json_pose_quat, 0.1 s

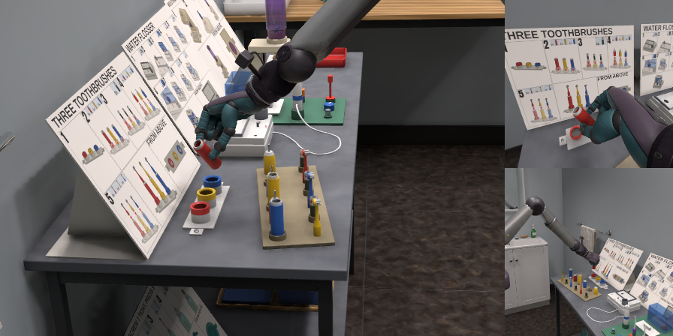R 729 -124 136, 44 36 -82, 63 -78 0, 9, tips 16 30 124, 15 63 125, 7 45 63, -10 42 56, -22 42 51. Base. Camera 817 1308 718, -11 -91 -40, -99 14 -5
{"arm": {"position": [0.729, -0.124, 0.136], "rotation": [0.098, -0.900, -0.319, -0.282], "gripper": 0.009, "thumb": [0.016, 0.030, 0.124], "index": [0.015, 0.063, 0.125], "middle": [0.007, 0.045, 0.063], "ring": [-0.010, 0.042, 0.056], "little": [-0.022, 0.042, 0.051]}, "base": [0.000, 0.000, 0.000]}

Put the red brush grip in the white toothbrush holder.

{"arm": {"position": [0.731, -0.121, 0.134], "rotation": [0.072, -0.919, -0.217, -0.321], "gripper": 0.000, "thumb": [0.017, 0.043, 0.120], "index": [0.017, 0.050, 0.122], "ring": [-0.011, 0.042, 0.056], "little": [-0.021, 0.042, 0.051]}}
